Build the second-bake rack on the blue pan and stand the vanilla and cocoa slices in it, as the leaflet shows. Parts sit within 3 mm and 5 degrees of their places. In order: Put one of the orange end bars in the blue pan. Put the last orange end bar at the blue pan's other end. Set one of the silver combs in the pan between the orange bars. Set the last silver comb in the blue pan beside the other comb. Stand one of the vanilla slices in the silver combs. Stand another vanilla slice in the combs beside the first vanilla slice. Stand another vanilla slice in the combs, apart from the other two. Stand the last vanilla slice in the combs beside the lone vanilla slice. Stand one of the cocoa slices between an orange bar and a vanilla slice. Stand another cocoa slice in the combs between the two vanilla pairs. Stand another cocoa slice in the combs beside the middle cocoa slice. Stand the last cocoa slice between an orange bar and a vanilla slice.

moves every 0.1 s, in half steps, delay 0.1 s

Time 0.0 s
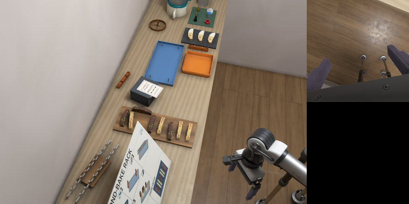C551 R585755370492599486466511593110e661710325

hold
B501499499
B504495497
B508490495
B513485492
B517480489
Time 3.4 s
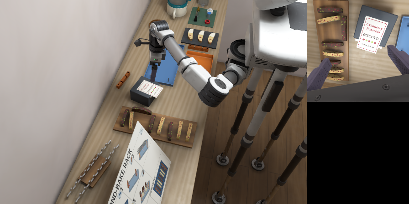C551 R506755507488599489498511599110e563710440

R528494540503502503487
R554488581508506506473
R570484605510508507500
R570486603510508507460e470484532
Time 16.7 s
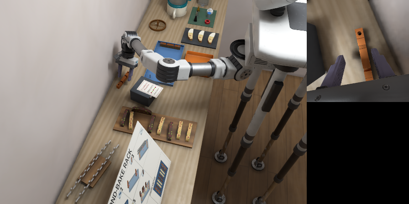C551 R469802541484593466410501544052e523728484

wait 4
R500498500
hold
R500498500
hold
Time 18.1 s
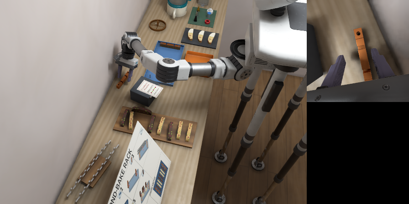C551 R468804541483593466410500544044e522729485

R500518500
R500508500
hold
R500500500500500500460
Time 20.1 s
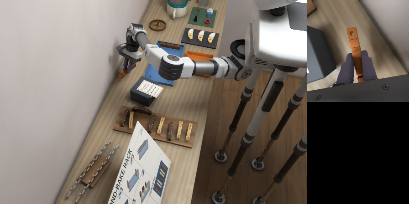C551 R473789543476592470422499562016e526719480

R569482525500556500500
R575496528501556499500
R575504528501556499500
R577508528501556499500
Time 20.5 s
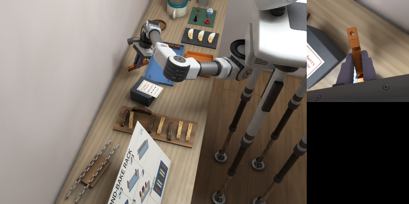C551 R487784548466592482452500588016e531715473

R577512528500556500500
R577514528500556500500
R577514528500556497500
R579514529500556497500
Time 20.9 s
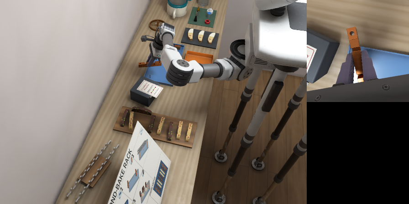C551 R502787554462592496490500599016e534715468

R573514526500552500500
R548508517500534500500
hold
hold
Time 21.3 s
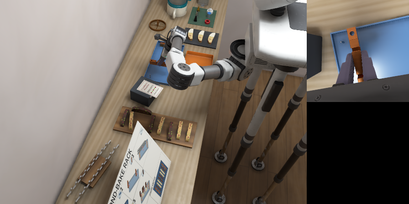C551 R516789559463592509524500597016e534717465

hold
R500500500
R500504494
R490520465
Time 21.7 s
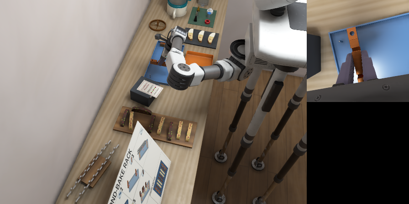C551 R517789559463593509525500597016e534717465

R484538435501500501500
R485548439
R492548466
R496544490
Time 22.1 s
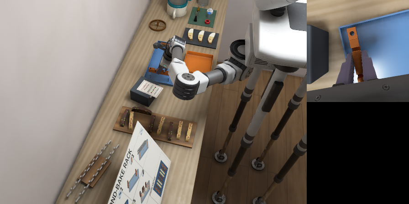C551 R514797549463592510525499597016e539721456

R499540499
R500536500
R500534500
R500522500
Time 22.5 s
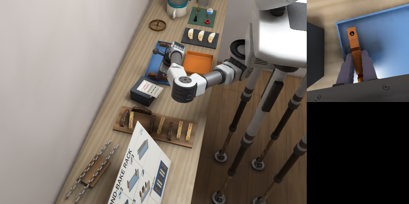C551 R514805549463592510525500597016e538725456

hold
hold
R500500500500500500510
hold
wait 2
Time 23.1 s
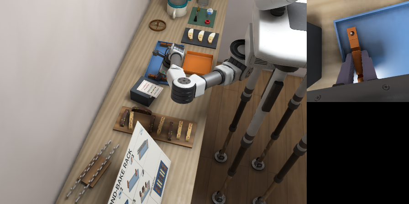C551 R514807549463592510525500597016e537727456

hold
hold
R500494500
R500466500500498500500
R499432496500496500500
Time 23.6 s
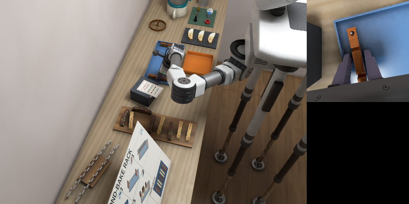C551 R514806549463592510525500597026e538727456

R489402480501488501500
R479388464501480504500
R472380454500474506500e541470468
R471380450500472506503e537484469
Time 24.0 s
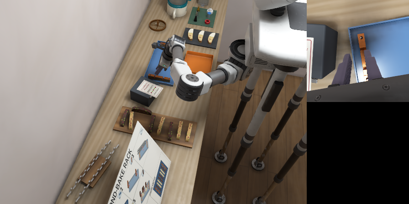C551 R512789545461592508517499599026e544718452

R468394442500470506500e539484471
R463410430497470506500
R454434416497470506500
R446454405497470506500
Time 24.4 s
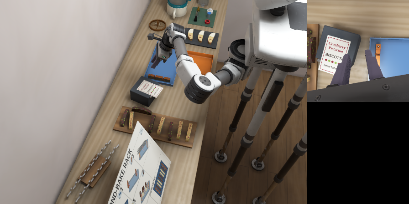C551 R506767533457590499497500600029e552713446

R439478392497470506500
R436492383497470506500
R435500379497470506500
R432500379497472506500
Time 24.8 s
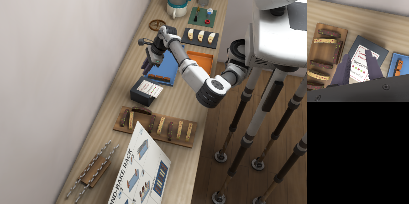C551 R494761512455588488476501597029e562713439

R432500379497472506500
R435498379497470506500
R435498379496470507500
R435500379496472507500
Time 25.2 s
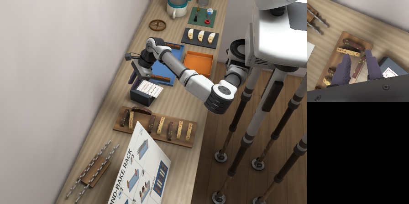C551 R481761487455587478457501590029e569715435

R435500379496472507500
R435500379497470506500
R433500380497470506500
R433500380497472506500
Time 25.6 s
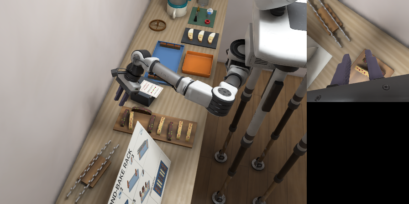C551 R468761462458584467439501580029e569716434

R433500380494472506500
R433500380494472506500
R433502383496470507500
R433508383496470507500
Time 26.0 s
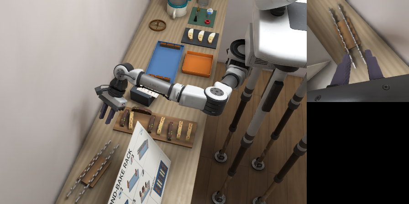C551 R455761437463582456425501566029e563719436

R435520385494472506500
R440530393496474504500
R463524433497482503500
R483510477
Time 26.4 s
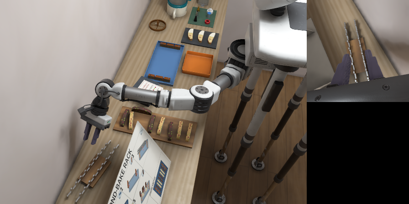C551 R443764413471580448413500549029e551725443

R496498501
hold
hold
hold
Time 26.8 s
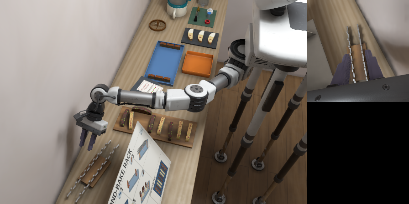C551 R441765410472579446411500546029e548726445

hold
R499500501
hold
hold
hold
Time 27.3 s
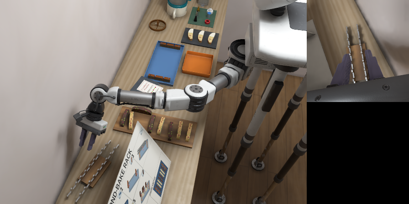C551 R441766410472579446411500546029e548726445

hold
Re501482504
R499502501e503462511
Re503450517
Re501450521
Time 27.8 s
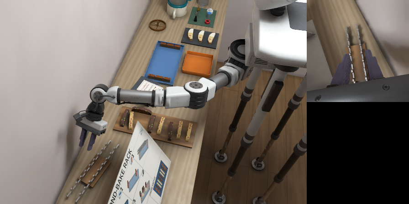C551 R441766411472579446411500546029e548723446

Re498452524
R500500500e495456527
Re497458528
Re494460531
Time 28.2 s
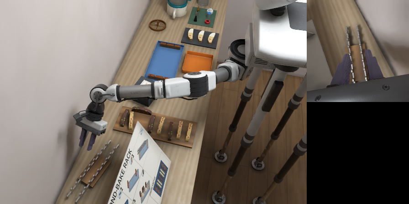C551 R441766410472579446411500546029e547713451

Re494462534
R501500501e491466534
Re490470535
Re491478528
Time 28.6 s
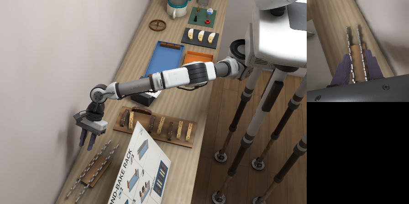C551 R441766411471579446411500546029e546705457

R500500500
hold
hold
R508542511501502499500e506510483
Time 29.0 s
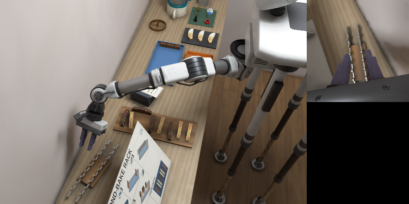C551 R441766410471579446411500547029e545703461

R514584523503502497500e510530465
R515616524506504497500e509550452
R511618517506504497500e505568451
R508608511e502574456
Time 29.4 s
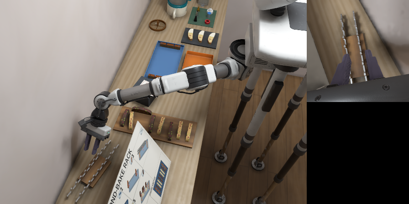C551 R443782414472581449412500548029e546708455

R504588507e498570466
R500552503e499544482
hold
hold
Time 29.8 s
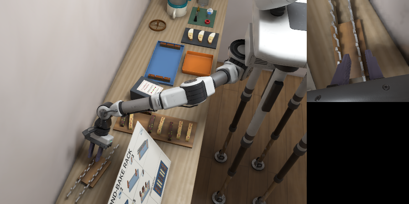C551 R444798415472582450413500549029e546721448

hold
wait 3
R501498499
hold
hold
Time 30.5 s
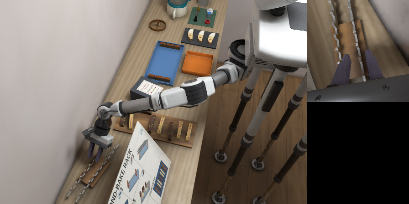C551 R444797415472582450413500549029e546721448

hold
R499516501e497518494
R499532504e497534489
R500542503
R500534500
